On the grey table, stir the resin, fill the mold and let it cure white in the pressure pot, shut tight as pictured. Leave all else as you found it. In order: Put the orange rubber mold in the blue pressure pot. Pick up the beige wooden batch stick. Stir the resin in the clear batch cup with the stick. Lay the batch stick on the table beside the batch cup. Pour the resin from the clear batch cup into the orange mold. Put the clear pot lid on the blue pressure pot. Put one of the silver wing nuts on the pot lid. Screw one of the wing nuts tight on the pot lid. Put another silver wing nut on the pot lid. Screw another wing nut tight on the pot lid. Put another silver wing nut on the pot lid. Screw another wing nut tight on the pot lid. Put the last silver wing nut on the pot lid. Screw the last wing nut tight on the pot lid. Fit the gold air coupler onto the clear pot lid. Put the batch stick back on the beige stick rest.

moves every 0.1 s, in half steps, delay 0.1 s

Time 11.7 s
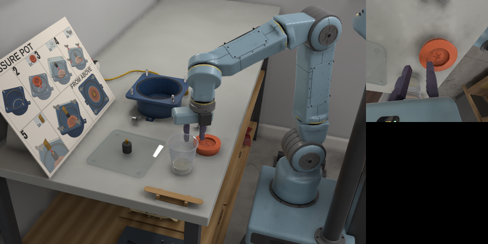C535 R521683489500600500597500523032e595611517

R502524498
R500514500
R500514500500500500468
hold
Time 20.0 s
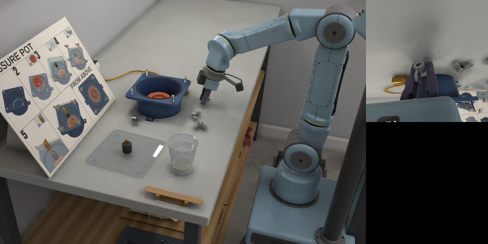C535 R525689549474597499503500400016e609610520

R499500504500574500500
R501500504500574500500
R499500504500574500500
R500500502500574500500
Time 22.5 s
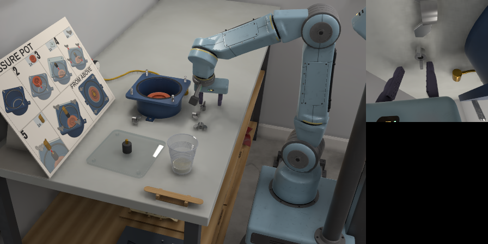C535 R525688550504597526401501512049e598610522

R459410474500502500500
R444402467500504500500
R431408462500504500482
R416438455500504500500
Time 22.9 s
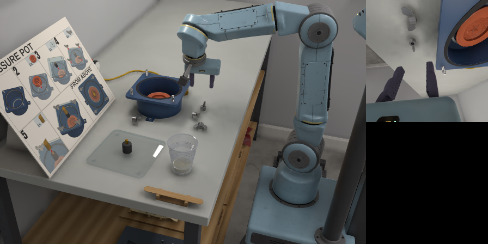C535 R515669544504597526401500514049e595611522

R403464448500504500500
R394488444500504500500
R392502441500504502500
R396524444500504502500
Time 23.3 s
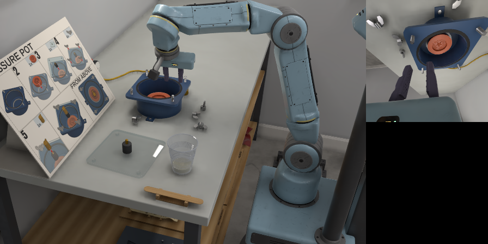C535 R498661534505597526401501517031e576614527

R412544452500504500500
R427566459500504500500
R438580466
R450572475500502502500
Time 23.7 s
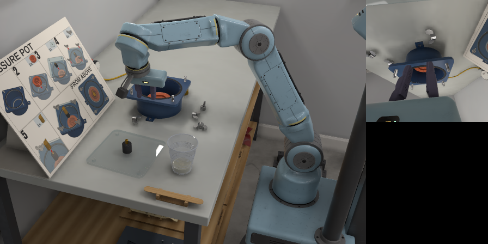C535 R477672522506597525402501521031e555623526

R462556479
R478532489
R493510496
hold
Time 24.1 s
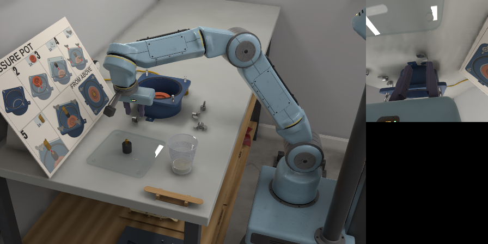C535 R470682519506597525402500522031e546629525

hold
R503514505
R504528511500498500500
R503536513
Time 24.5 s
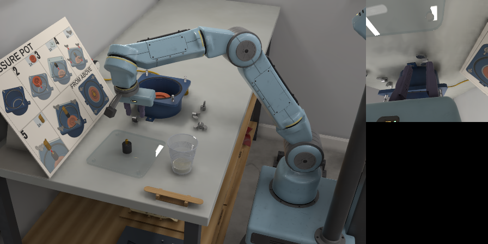C535 R470683519506597525402500522031e547628525

R504538511500498500500
R502532509
R501520504
R502510502
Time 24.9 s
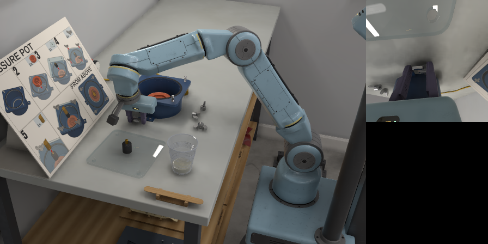C535 R471691522505597525402500520031e547628527

hold
hold
R500506500500500500470
hold
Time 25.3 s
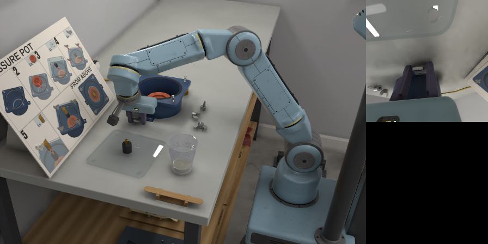C535 R471691522505597525402500520030e547628527

hold
hold
hold
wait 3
R498496500502508500500
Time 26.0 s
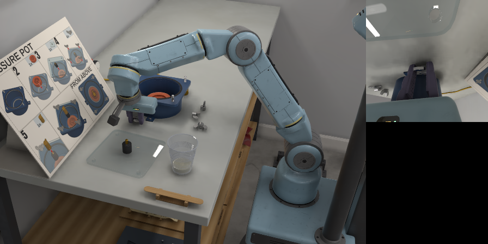C535 R471691522506597525402501520021e547628527

R499488496502520500500
R503486488500542500500
R503494484500560502500
R504500480500568500500
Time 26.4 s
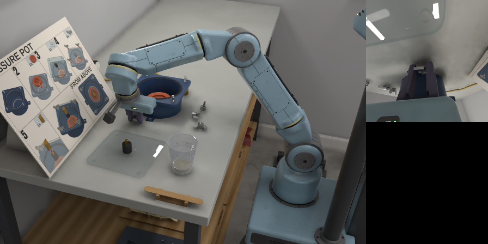C535 R471690521508597525405500531021e546629525

R507500477500568500500
R505504479498560500500
R503506484498548500500e489508502
R502510492500528500500e492506507
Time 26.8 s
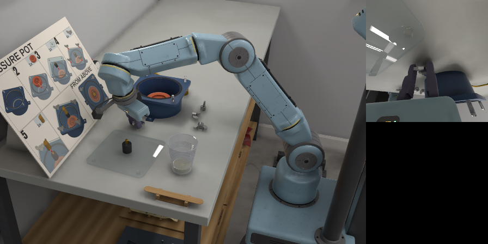C535 R472689516519596518432500573021e542632523

R500512498500508500510
R500508500500500500508
R500504500500500500500
hold
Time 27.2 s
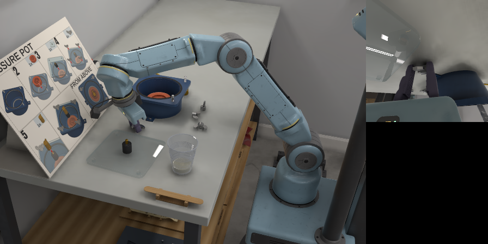C535 R473691515522597514445500584025e541632524

hold
hold
R498480498
R495454497
R494416499
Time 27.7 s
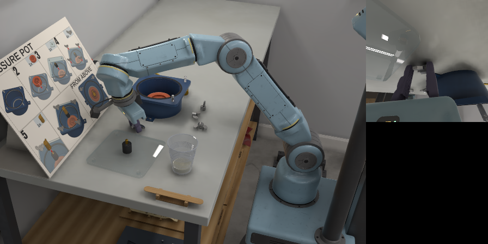C535 R472690515522597514446500584029e541633523

R498396502500498500500
R507394514497494503500
R518412531492486507500
R534442559487472513500
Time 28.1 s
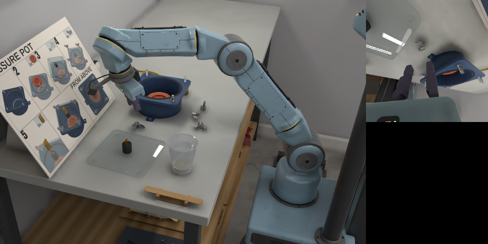C535 R472670516521597513444501583029e541632521

R544474579482462518503
R555490592477458520500
R560498597473452521500
R564498600471450520500
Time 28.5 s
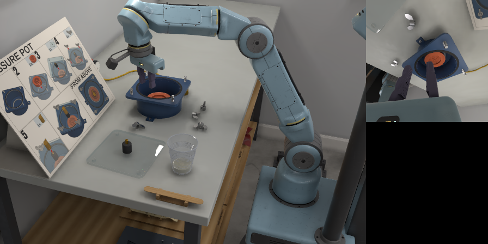C535 R481662532506600503424503565032e559622530

R562500600469452518500
R562500598468454513500
R563498596469454511500
R559506587472456508500e518506555
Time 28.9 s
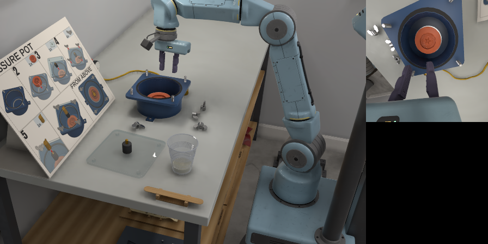C535 R495662553496598480406503533032e575616539

R554520580474460506500
R541544562479468503500
R523570536487480503500
R509582516494492501500
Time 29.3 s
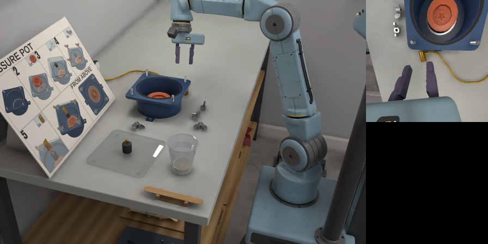C535 R506666570499592460400501505032e577618550

R503574505498498500500
R502552500
R500522500
hold
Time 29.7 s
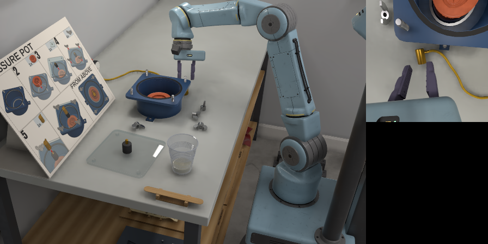C535 R507681573500590457400500501032e576620553

hold
hold
R503514497500502500500
R506528493
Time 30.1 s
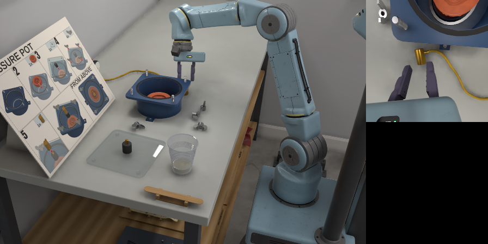C535 R507682572500591458400500501032e576620553

R504538491500502500500
R504540491500504500500
R504532493
R501520496
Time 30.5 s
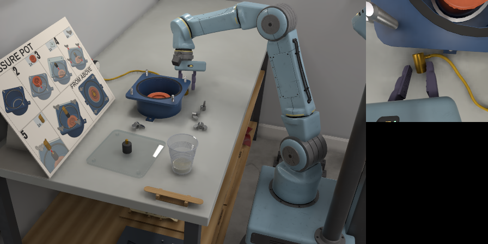C535 R508690570499590457400500503032e576619553

hold
R498510498500500500468
hold
hold
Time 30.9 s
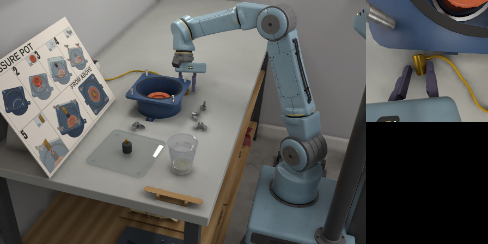C535 R508691570499591458400500503032e576619553

hold
hold
hold
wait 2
R500504500500482500500
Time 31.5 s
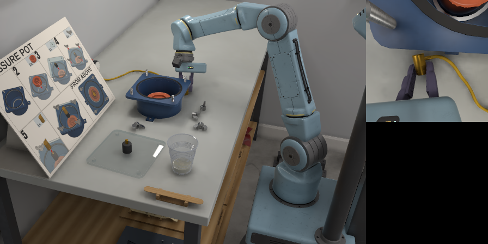C535 R509691570499591458400500504021e576619552

R504500499500462500500
R508498502500448500500
R510498502500438500500
R509498504500434500500
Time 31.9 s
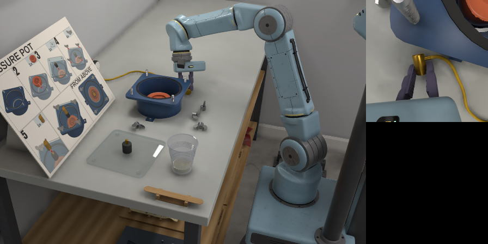C535 R510690571511591459403500474021e574621554

R511498505500434500500
R511498505500436498500
R511498505500434498500
R511498507500434500500
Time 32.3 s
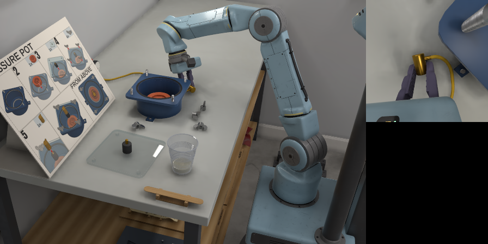C535 R512690571527591468423500436021e571623557

R509498506500434500500e497502503
R509500506502436500500
R507502508500442500500
R505506503500460500500
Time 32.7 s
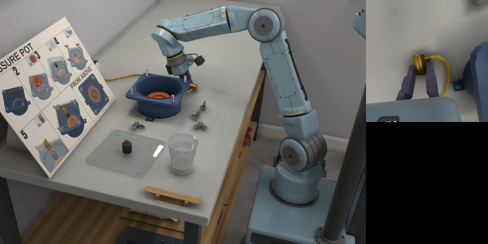C535 R514690573539591484463500407021e570623557

R502512500500482500510
R502508500502494500509
hold
hold
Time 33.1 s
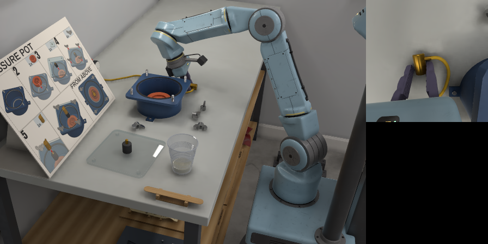C535 R515691573541591493482500402030e570623556

hold
hold
R496486499
R490460498
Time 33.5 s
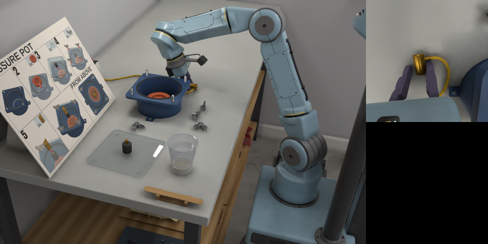C535 R515690573541591493482500402031e570623556

R490418498
R493394496500502500500
R493394484502510500500
R492410470503522503500
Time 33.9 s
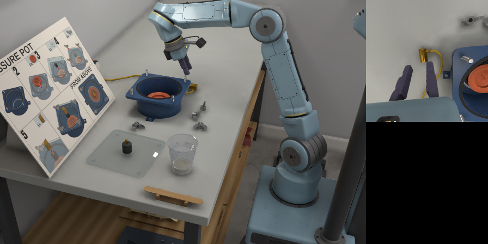C535 R512672573541591493481501402031e570622553

R486444444507540508500
R481474420511558513500e513480443
R477492409513566513500e515478425
R478498407513566513497e518478426
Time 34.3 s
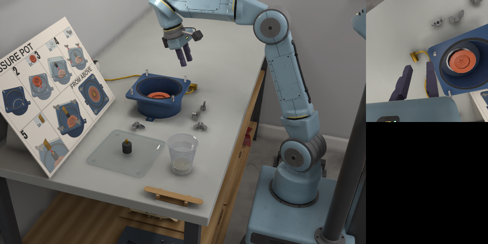C535 R509662559531594487449505414031e571619545

R478500415511562513500e521482435
R479498418511562513500e526484446
R479500420511560513500
R479500420512560511500
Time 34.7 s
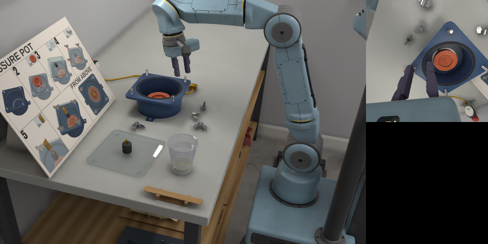C535 R505662541515598485415505447028e576615531

R479500418513562507500
R479500418513562505500
R481500420514560503500
R483500418516562500500
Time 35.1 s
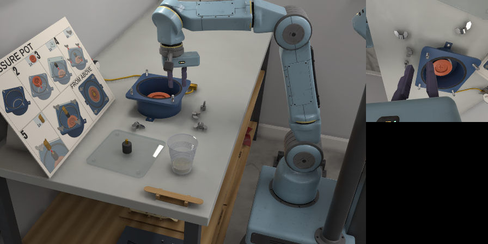C535 R501662523505599491401504490028e579613524

R482500414517566496500
R483500412516568493500
R481500410516570493500
R482502404518572492500
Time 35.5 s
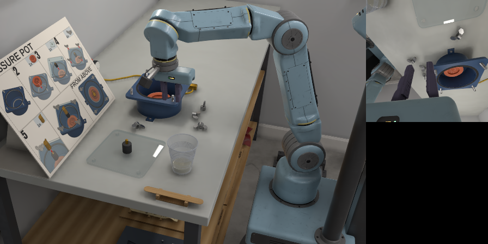C535 R497662504507600502408506539028e575615519

R481506402517574489500
R483512402515574489500
R484520404513572489500
R485528400511572486500
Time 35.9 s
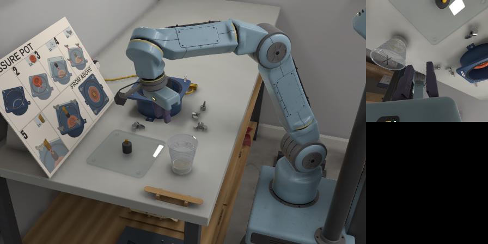C535 R493663483518598508443504582028e562620509

R483540400508572483500
R485548402504570482500
R483554400502570480500
R484554406500566482500
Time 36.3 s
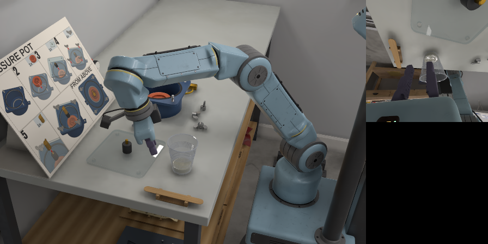C535 R490672461533594500493502600028e548631497

R486546423499554485500e473540455
R492532445500540490500e489530459
R494516470499522496500
hold
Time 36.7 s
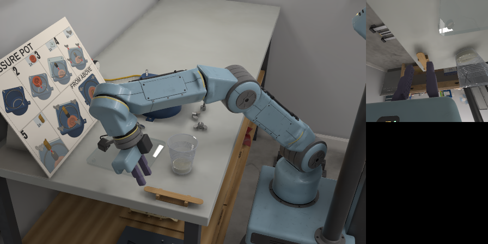C535 R488681446541591488529499596028e541640486

hold
hold
R500500500
hold
R504510499
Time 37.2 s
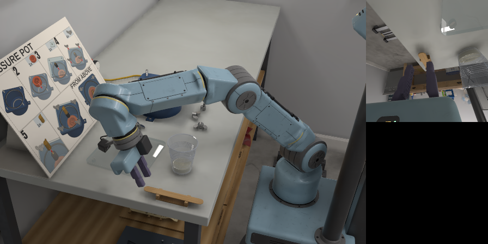C535 R488681446540591487530500595028e541640486

R509522496
R514530493
R516534493
R511530496500502500500e521498472
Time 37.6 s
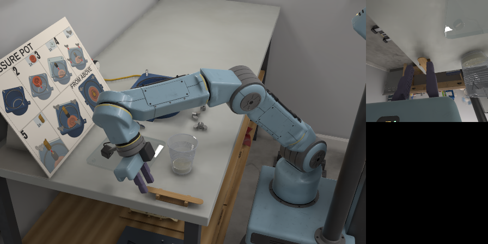C535 R490686445540591487530500595028e544639483

R505522497e513502478
R502512498
hold
hold
